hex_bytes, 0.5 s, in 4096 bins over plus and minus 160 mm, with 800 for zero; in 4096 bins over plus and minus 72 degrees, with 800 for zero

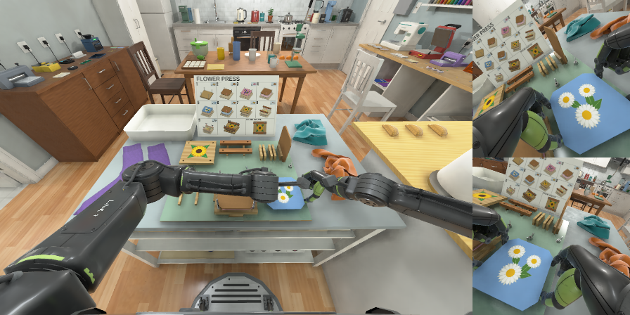R 245 508 314, -38 93 0, 0 0 100, 36, tips 13 12 124, 15 82 125, 6 44 74, -10 40 66, -21 39 59. L 101 507 314, 11 99 1, 1 0 -100, 36, tips 14 -12 124, 15 -82 125, 6 -43 74, -10 -40 66, -21 -39 60. Base. Head 0 46. Camera 1341, 0 72 70, 100 0 0

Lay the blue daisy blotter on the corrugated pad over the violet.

A3A8054D3800800800A0381A8037FE7F87F27FF80080080080080080080080080079F7FC41C8008008009F98047FD80C800800800800800800800800800800800800800800800800800
